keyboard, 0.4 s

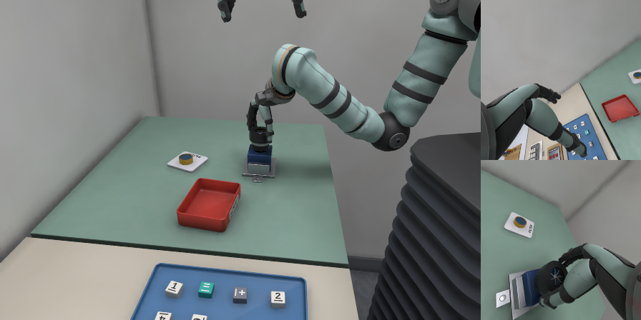R 47 348 750, 0 100 -1, -48 1 88, 65, tips 13 1 105, 18 78 106, 4 78 105. L 31 52 487, 0 100 0, 99 0 13, 81, tips 13 10 103, 18 -89 104, 3 -90 105. Base. Camera 448, 0 49 87, 100 0 0

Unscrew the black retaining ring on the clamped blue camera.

R> d1 s1 e6
